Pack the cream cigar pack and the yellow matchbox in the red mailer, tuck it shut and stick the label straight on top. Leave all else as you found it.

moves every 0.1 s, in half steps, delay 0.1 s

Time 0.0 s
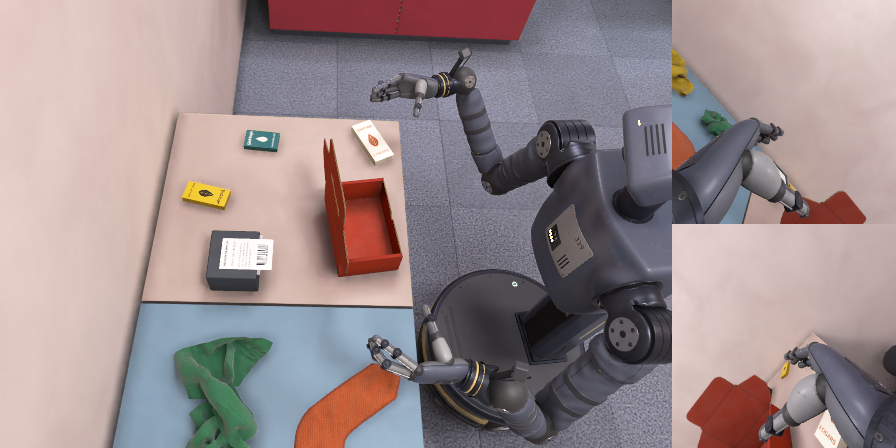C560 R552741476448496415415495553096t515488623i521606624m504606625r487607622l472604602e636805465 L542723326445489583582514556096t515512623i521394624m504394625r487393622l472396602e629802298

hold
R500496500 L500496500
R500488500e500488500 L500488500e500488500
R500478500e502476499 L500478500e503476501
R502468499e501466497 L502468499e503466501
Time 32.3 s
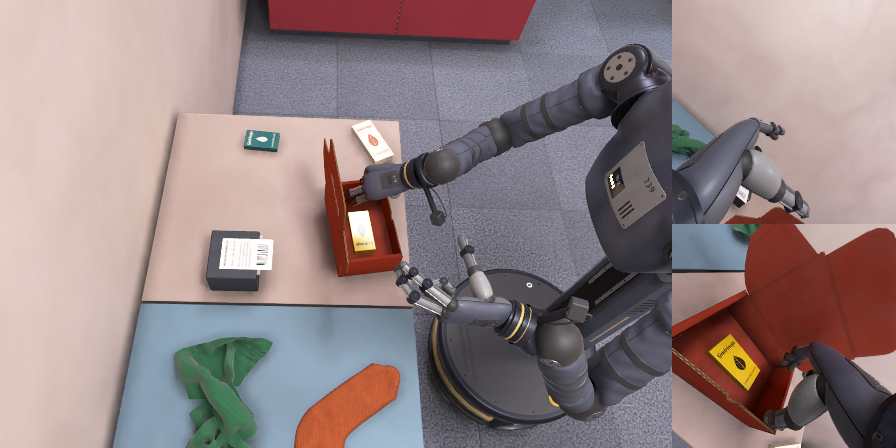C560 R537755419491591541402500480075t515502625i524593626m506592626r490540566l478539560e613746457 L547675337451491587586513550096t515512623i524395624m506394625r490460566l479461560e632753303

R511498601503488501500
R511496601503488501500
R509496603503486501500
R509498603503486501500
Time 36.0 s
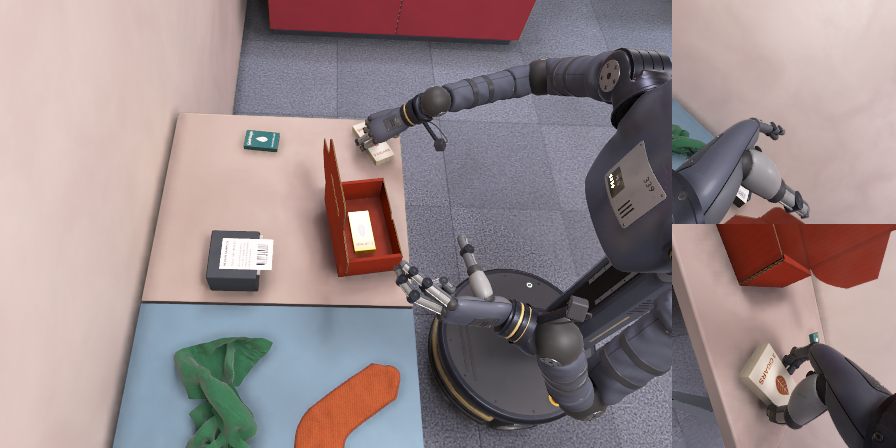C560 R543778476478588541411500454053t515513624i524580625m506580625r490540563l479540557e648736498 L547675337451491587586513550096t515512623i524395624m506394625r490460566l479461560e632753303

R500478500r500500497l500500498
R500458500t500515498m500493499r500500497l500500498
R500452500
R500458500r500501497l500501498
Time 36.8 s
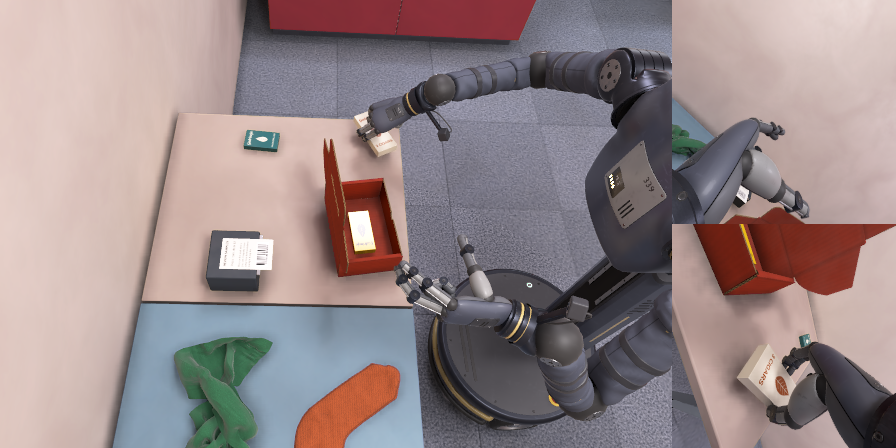C560 R543768476478588541411500454052t515512624i524579626m507579625r490541557l478541552e646733500 L547675337451491587586513550096t515512623i524395624m506394625r490460566l479461560e632753303

R499498496
R496482476500504500500r500501499
R494464451500508500500
R489450427496512501500
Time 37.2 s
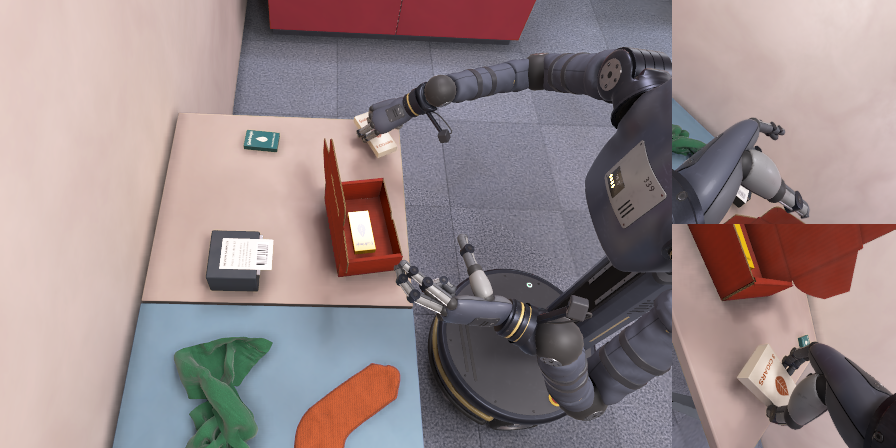C560 R542766472479588542410500456052t515512624i524579626m507579625r490542556l478541551e645734499 L547675337451491587586513550096t515512623i524395624m506394625r490460566l479461560e632753303

R488444411496512501500
R485452404496512501500
R484464397496512501500
R486478394496514501500
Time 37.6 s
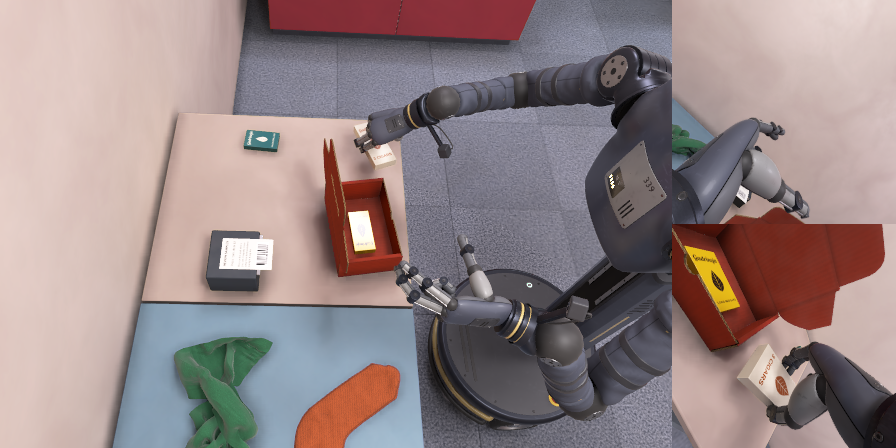C560 R539756453482590541407498464052t515512624i524579626m507579625r490542556l478541551e632740489 L547675337451491587586513550096t515512623i524395624m506394625r490460566l479461560e632753303

R491486390497514499500
R494490388502514499500
R494492388506514498500
R495494390506514498500t502515498r499501500l500500499
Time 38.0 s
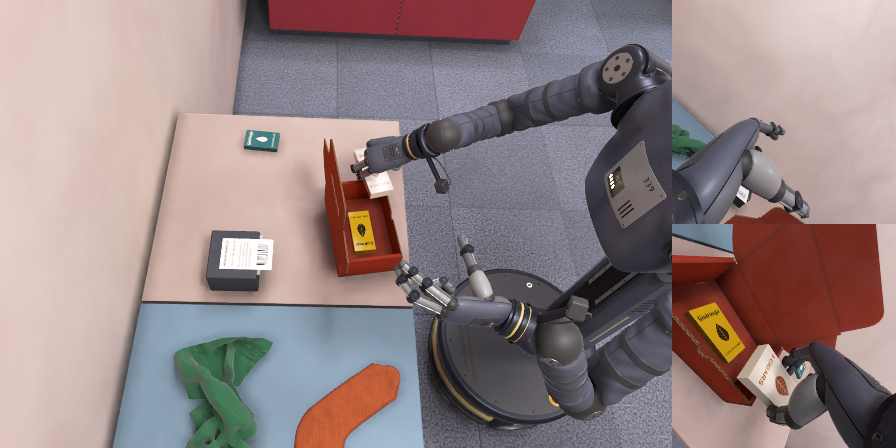C560 R537752430487590542403498474052t515512624i524579626m507579625r490542556l478541551e618745469 L547675337451491587586513550096t515512623i524395624m506394625r490460566l479461560e632753303

R496498394504514499500
R495510411504512499500
R494526434502510499500
R487548463
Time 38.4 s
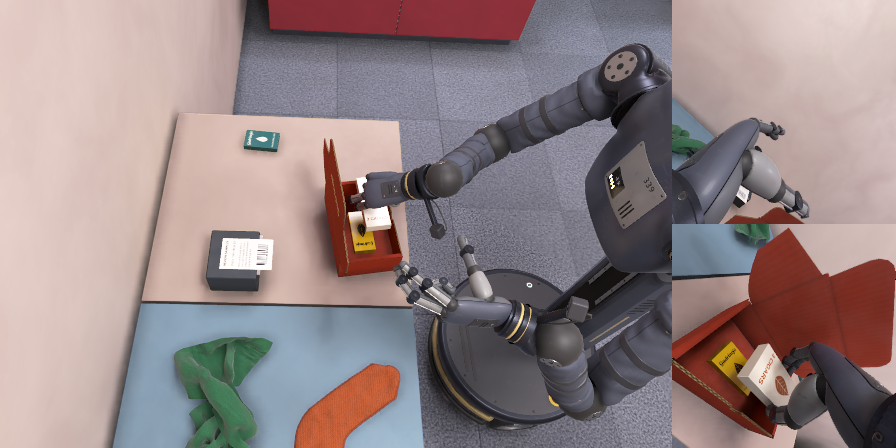C560 R536754409492588547401500484052t516512624i524579626m507579625r489543556l478542551e609745449 L547675337451491587586513550096t515512623i524395624m506394625r490460566l479461560e632753303

R481566486
R484570498
R490562500
R497548499
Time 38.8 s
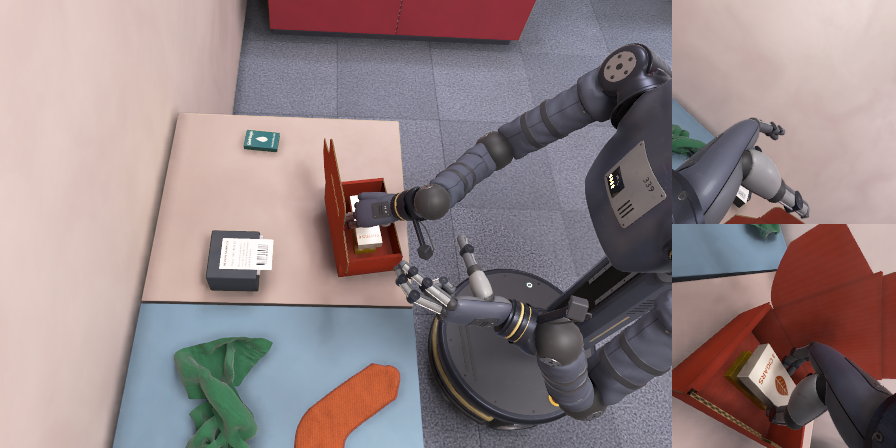C560 R533767406493588546401500485052t516512624i524579626m507579625r489543556l478541551e611746444 L547675337451491587586513550096t515512623i524395624m506394625r490460566l479461560e632753303

R500532500t500511499i500494499m499494499e507504507
R500516500t500504500i500498500m500498500e502500506
Rt500499500i500501500m500501500
Rt500498500i500502500m500502500
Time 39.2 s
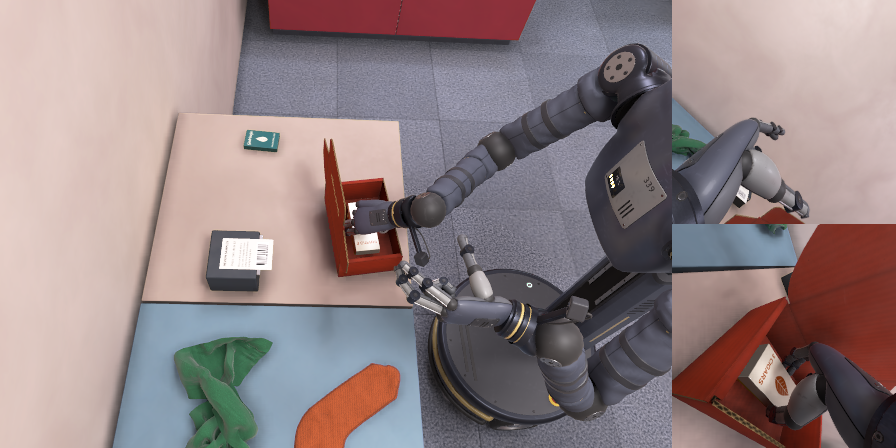C560 R532773405493588546401500485054t516511624i524580626m506580625r489543556l478541551e612747445 L547675337451491587586513550096t515512623i524395624m506394625r490460566l479461560e632753303

Rt500497500i500504500m500504500
Rt500497500i500504500m500504500
Ri500504500m500504500r500498503l501499504
Rt499499500r500499503l500499503
Rt499500500r500498507l501498506
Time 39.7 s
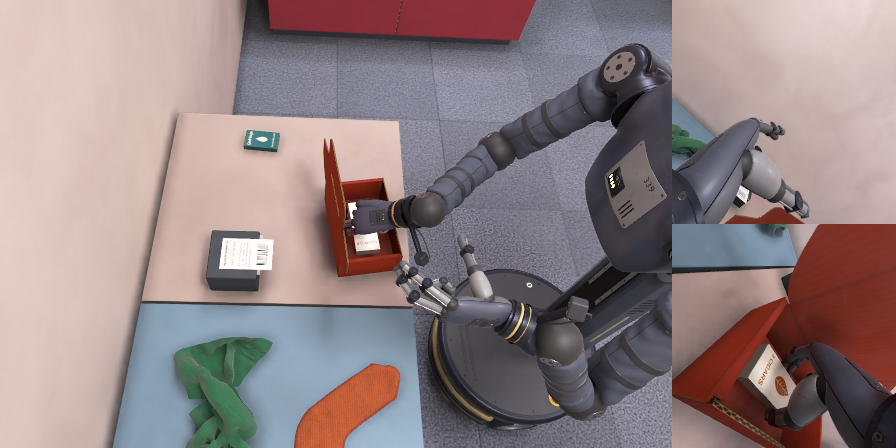C560 R532773405493588546401500485062t516507624i524585626m506584625r489543557l478541551e612747445 L547675337451491587586513550096t515512623i524395624m506394625r490460566l479461560e632753303

Rt499501500r500500504l500499503
Rr500500503
Rr500500502l501500502
Rl501500502
R500496500r500500502 L501504502t500496501i500507501m500504500
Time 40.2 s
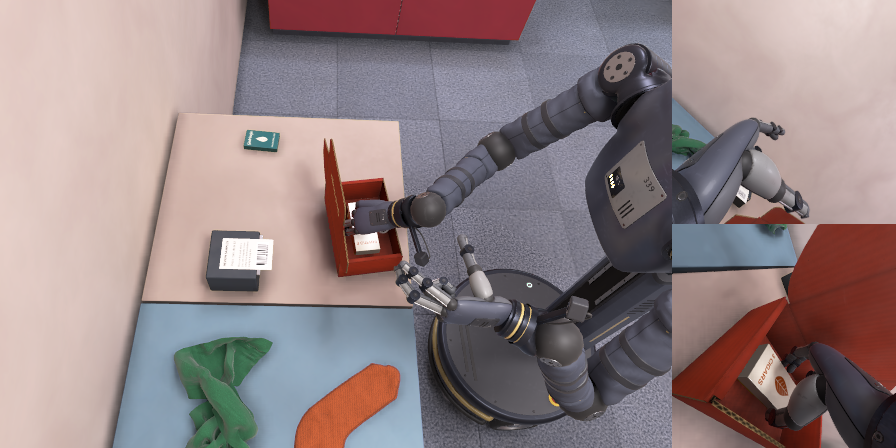C560 R532773405493588546401500485063t515508624i524586626m506585625r490541563l478539557e612747445 L547675337451491587586513550096t515512623i524395624m506394625r490460566l479461560e632753303

R503472501r500500502l500500502 L500522510494504499500t500488501i500515501m500512500
R506442501 L499546520486506497500t500489501i500514501m500512500
R516422502r500499501 L500568529481508496500t500487500i500511500m500512500
R522412504498500501500 L501582533477510494500t500488500i500511500m500512500
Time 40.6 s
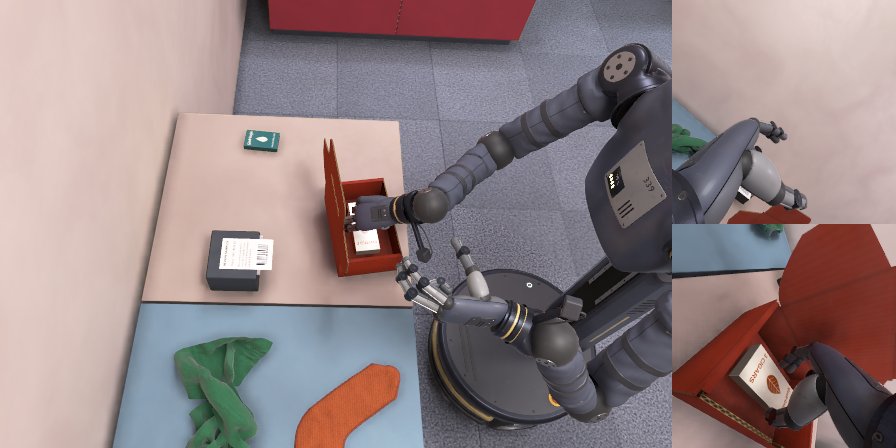C560 R533767406493588546401500485063t515508624i524586626m506585625r490541565l478539559e611747445 L547680339453496588587514547081t515502624i524408626m506404625r490460566l479461560e635753301

R512402507487498506500l501500500 L500588536474512494500t500487500i500511500m500512500
R496394508476494511500t500505500i500497500m500496500e478482517 L500588539475512495500t500487500i500511500m500512500
R490392507470492516500t500512500i500489500m500488500e466468540 L500590539475512495500t500489500i500512500m500512500
R492392506467490515500t500512500m500488500e459456554 L500590539474512494500t500490500i500512500m500512500
